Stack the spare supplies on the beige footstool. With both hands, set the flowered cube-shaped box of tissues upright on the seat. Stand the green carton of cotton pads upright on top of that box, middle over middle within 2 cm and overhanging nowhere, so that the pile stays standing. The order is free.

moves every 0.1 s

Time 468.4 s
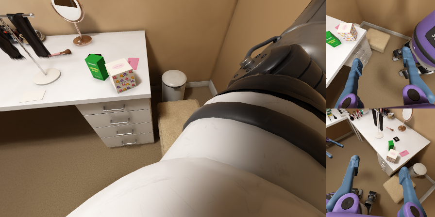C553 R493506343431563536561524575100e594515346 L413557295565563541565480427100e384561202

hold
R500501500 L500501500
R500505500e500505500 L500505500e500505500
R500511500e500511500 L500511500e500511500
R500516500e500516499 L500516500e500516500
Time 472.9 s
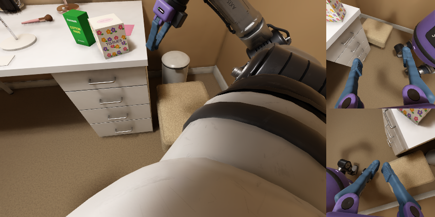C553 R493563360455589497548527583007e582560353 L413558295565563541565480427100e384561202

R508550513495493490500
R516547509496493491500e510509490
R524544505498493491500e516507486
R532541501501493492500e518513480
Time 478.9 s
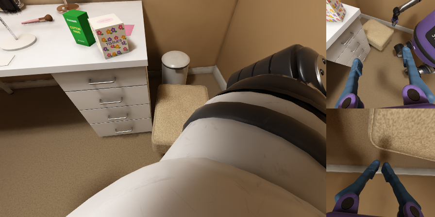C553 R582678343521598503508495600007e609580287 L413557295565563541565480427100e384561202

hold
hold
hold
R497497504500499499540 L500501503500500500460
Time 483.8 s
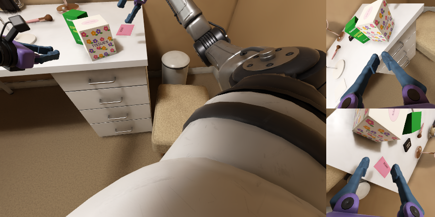C553 R461560422440576523457444571056e542564364 L414565359519553582586532459007e400557236

R481525493e492514494 L482502502501504503500
R481525493501499500500e492515493 L482502502501504503500
R481524493e493513494 L482502502501504503500
R484520494e494510495 L485502501500504502500
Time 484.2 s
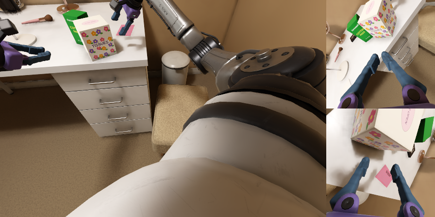C553 R452571419440576523456444570056e538570361 L406566360523553582581536454007e401555237

R489515495 L489502500500503502500
R494508497 L494501500
R497503499 L498501501
L499500501
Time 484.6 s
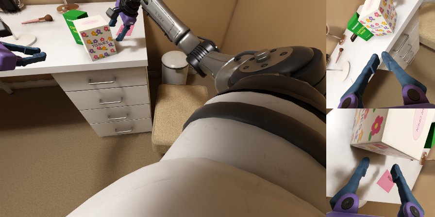C553 R449576418440576523456444570056e537572360 L403567360524553581579538452007e401555238

hold
hold
hold
R498500499 L501501501
R494501497500499501500 L502501503
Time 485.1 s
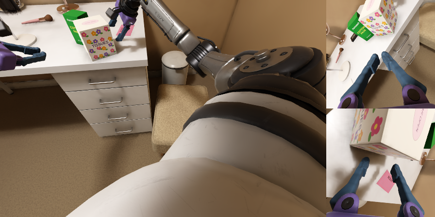C553 R448576417440576523456444570056e537572360 L403567361524553581579538452007e402555238

R489502494500498501500 L503502505
R485502492500496500500 L504503506
R482500491500492500500 L504503507
R481500490500489500500 L504501507
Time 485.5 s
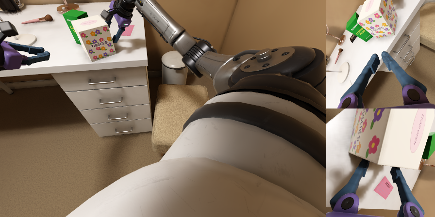C553 R442576414438576519452443567056e533572360 L404568363524553581579537452007e404554241

R480500489500487500500 L505500507
R480500489500487500500 L504500507
R481500488500488500500 L505500507
R482500487500488500500 L504500507
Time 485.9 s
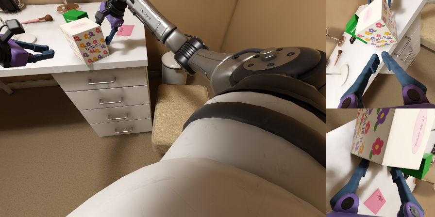C553 R434576409435576507440443556056e526569360 L406568366524553581579537452007e406553244

R482500485500488500500 L504500507
R484500486500488500500 L504500507
R488500488500490500500e486499497 L503500506
R492500492500494500500 L502500504
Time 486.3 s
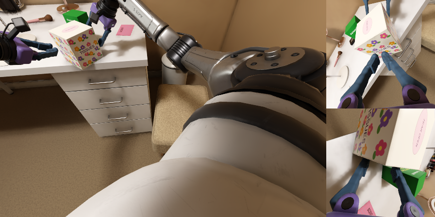C553 R427576404435576496431443545056e519567359 L408568369524553581579538452007e409551247

R495500495500497500500 L501500502
hold
hold
L500500500
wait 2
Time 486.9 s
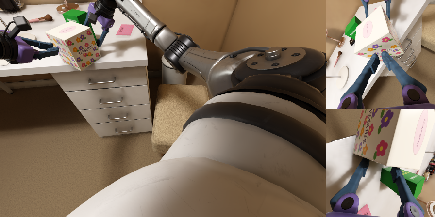C553 R426576402435576494430443543056e518567359 L408567370524553581579538452007e410551247

R500497502500499501460 L499500500499500502500
R500493503500499502460 L497499501499499505500
R501488504500499503460 L496498502498497507500
R501486505500499504465 L495499502497496509500
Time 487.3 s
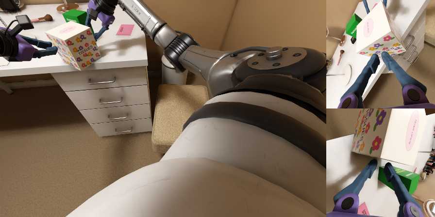C553 R426572404433574493431441542009e518566360 L407567370517557581578543453007e410549247

R501485506500499504500 L495499502497496510500
R500485505500498504500 L495499502498497509500
R498489500500499503500 L498500505498498507500
R495495495500500502500 L502500508498498505500
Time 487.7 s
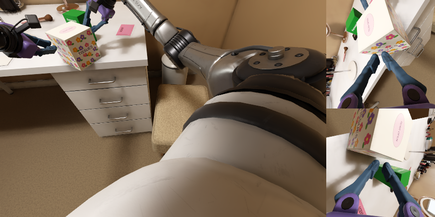C553 R425567405429570492433438541009e518563361 L406567372507561579573551455007e411545249

R494499492 L505500511
R494500490 L506501511
R495501492 L505501508
R496500493 L504500505
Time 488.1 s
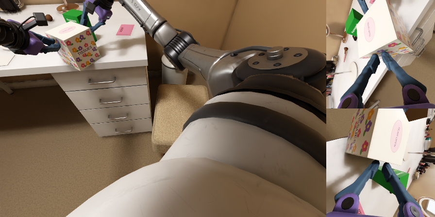C553 R424567402429570493434437541009e517565360 L407567375505562578573551455007e416543253

R495497493 L505496505
R496493494 L505492505
R496487494499498500500 L506486504
R496484494 L506482503
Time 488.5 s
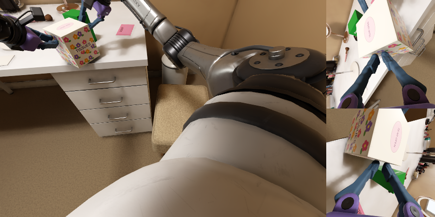C553 R424562402429570492434437541009e517563360 L406563375505562578573551455007e417540254

R496486494 L506483503
R496490494 L506488504
R496495495 L506493504
hold
